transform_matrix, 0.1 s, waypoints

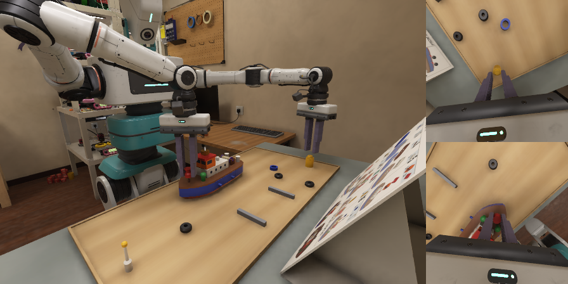R 405 -92 907, 0 0 -100, -85 -53 0, 21. L 602 345 902, 0 0 -100, -93 37 0, 25. Base. Camera 837 -449 1161, -65 70 -29, 74 67 -3
right matrix: 0.529 -0.849 0.001 0.405 -0.849 -0.529 -0.004 -0.092 0.004 0.002 -1.000 0.907; gripper: 0.021
left matrix: -0.371 -0.929 0.000 0.602 -0.929 0.371 -0.003 0.345 0.002 -0.001 -1.000 0.902; gripper: 0.025
base: 0.000 0.000 0.000

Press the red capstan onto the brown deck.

right matrix: 0.528 -0.849 0.001 0.405 -0.849 -0.528 -0.005 -0.092 0.005 0.002 -1.000 0.894; gripper: 0.000
left matrix: -0.371 -0.929 0.000 0.602 -0.929 0.371 -0.002 0.345 0.002 -0.001 -1.000 0.901
